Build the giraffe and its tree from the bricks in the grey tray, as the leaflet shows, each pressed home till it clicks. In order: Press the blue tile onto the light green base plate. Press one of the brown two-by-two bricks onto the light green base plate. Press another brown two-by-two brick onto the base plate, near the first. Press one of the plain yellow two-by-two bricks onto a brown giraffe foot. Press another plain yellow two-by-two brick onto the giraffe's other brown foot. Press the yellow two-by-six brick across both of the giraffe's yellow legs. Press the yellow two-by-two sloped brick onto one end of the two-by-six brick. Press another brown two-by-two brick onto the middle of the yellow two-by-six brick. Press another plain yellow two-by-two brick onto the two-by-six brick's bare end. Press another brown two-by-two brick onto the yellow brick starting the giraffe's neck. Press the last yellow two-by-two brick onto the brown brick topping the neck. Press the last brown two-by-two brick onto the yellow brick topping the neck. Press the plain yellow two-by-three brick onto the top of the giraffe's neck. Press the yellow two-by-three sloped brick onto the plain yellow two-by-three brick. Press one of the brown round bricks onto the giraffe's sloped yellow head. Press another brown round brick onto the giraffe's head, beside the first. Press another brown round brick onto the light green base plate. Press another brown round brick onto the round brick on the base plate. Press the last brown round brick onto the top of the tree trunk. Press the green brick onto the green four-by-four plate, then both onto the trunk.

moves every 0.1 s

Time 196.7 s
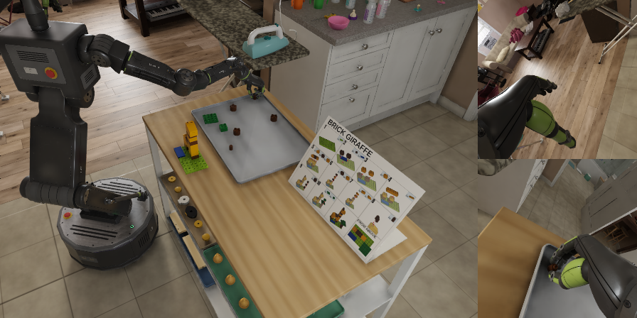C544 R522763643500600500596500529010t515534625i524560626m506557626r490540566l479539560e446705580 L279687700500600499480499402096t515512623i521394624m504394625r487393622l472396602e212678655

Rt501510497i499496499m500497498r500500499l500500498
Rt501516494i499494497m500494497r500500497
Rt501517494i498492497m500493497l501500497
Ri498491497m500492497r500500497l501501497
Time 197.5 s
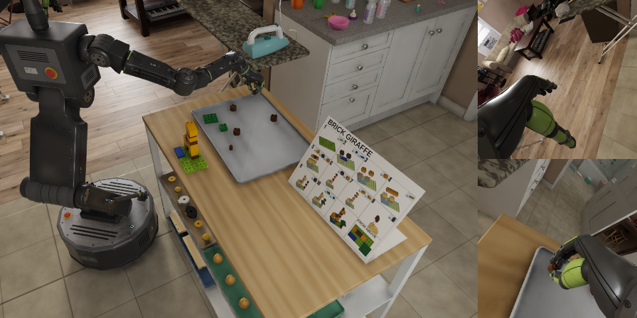C544 R521755642500600500595500531007t515536624i524559625m506556625r490540560l479539555e448702575 L279687700499600499480499402096t515512623i521394624m504394625r487393622l472396602e212678655

R485462479502490501500r500501497l500501498e498493462
R482465474503488501500e493502463
R481469471503487502500e489506464
R480470469502487502500t502516495r499501498l500501498
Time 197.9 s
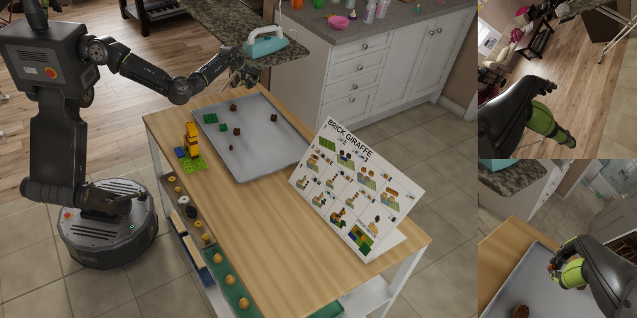C544 R513739630499600505587499549007t515536624i524559625m506556625r491541557l479540552e445701558 L279686700500600499480499402096t515512623i521394624m504394625r487393622l472396602e212678655

R477466464503484502500
R473461457504481503500
R471459452504481503500
R470460450504483504500
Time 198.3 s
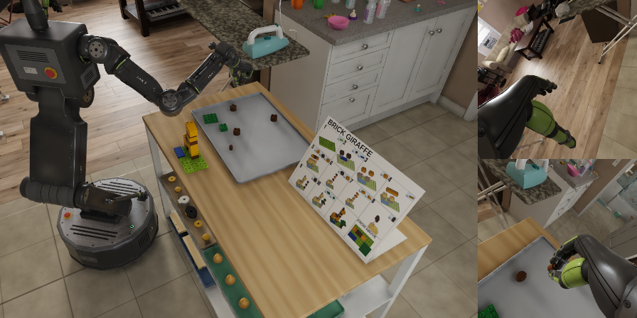C544 R501722611494599510571497570007t515536624i524560626m506556625r490542556l478541551e438707545 L279687700499600499480499402096t515512623i521394624m504394625r487393622l472396602e212678655

R469464449504487505500e484505478
R468468449505491505500e483503476
R466473447505496505500e480506476
R465478444504500505500e477508478
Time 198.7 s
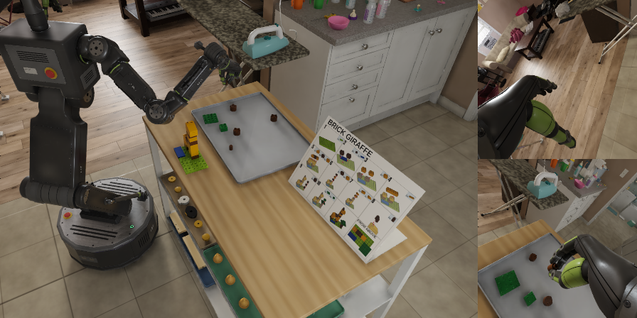C544 R489710592488598515564496577007t515536624i524560626m506556625r490542556l478541551e429709535 L279687700499600499480499402096t515512623i521394624m504394625r487393622l472396602e212678655

R464484443504505505500e469505470
R464490442504509504500e462505468
R463496441504512504500e456510473
R462502441504514504500e451512476
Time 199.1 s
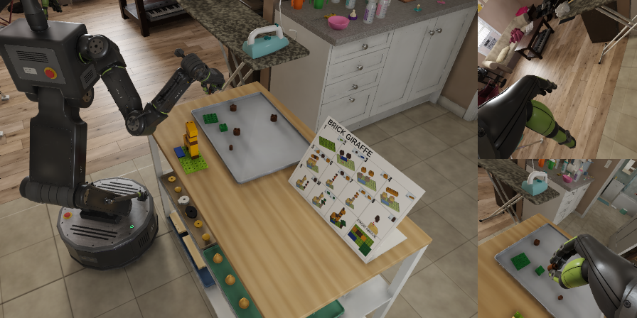C544 R471706564486596525575494566007t515536624i524560626m506556625r490542556l478541551e413713523 L279686700500600500480500402096t515512623i521394624m504394625r487393622l472396602e212678655

R462507442504515504500e447511479
R463509443504515503500e441504478
R468512450503512502500e447503485
R474515459502509501500
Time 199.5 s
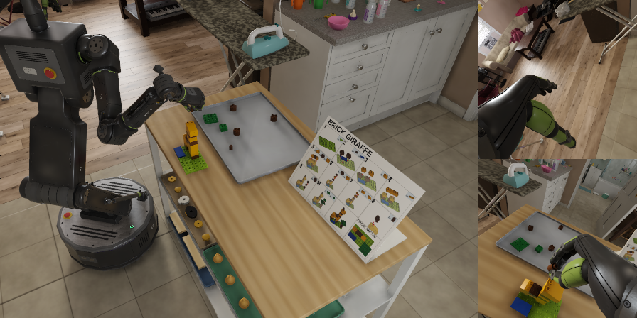C544 R457711541489594532587493550007t515536624i524560626m506556625r490542556l478541551e389716515 L278686700500600500480500402096t515512623i521394624m504394625r487393622l472396602e212678655

R484516475501505501500
R493515490
R499510499500500501500
hold
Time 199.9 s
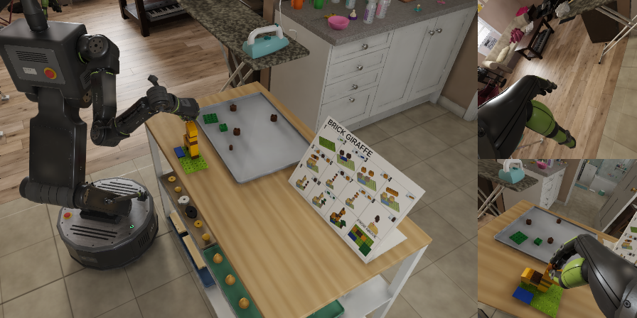C544 R454716537489594534588494547007t515536624i524560626m506556625r490542556l478541551e382719516 L278686700500600500480500402096t515512623i521394624m504394625r487393622l472396602e212678655

hold
hold
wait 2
R501500502
R501501502
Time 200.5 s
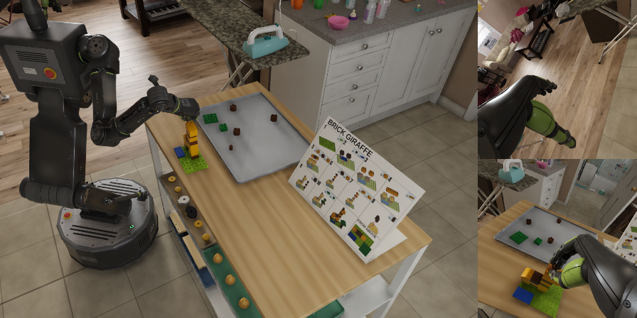C544 R454716537489594533588494547007t515536624i524560626m506556625r490542556l478541551e382719516 L278686700500600500480500402096t515512623i521394624m504394625r487393622l472396602e212678655

hold
hold
R499501498500500499500
R498503496501500499500
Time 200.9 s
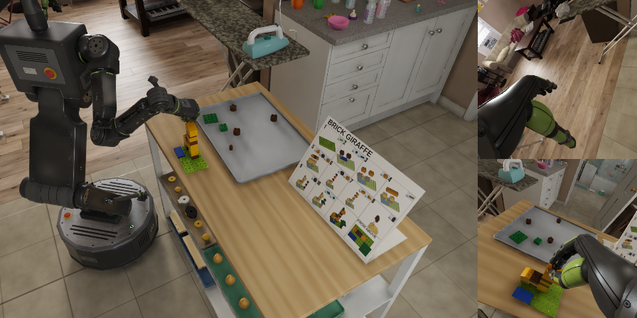C544 R454717536489594533588493547007t515536624i524560626m506556625r490542556l478541551e382720516 L278686700500600500480500402096t515512623i521394624m504394625r487393622l472396602e212678655

R499504497
R500505500
R500505501
R500504501
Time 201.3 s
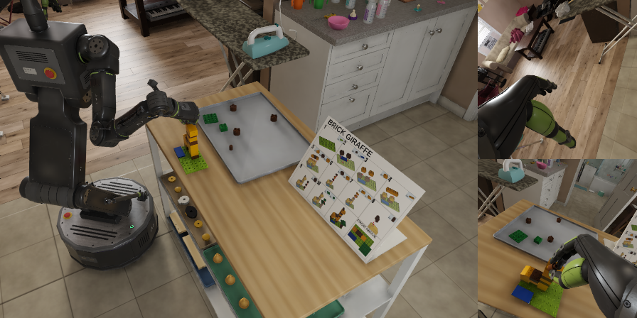C544 R453719535490593534588493547007t515536624i524559626m506556625r490542556l478541551e380721517 L278686700500600500480500402096t515512623i521394624m504394625r487393622l472396602e212678655

hold
hold
R500500502
R501499502
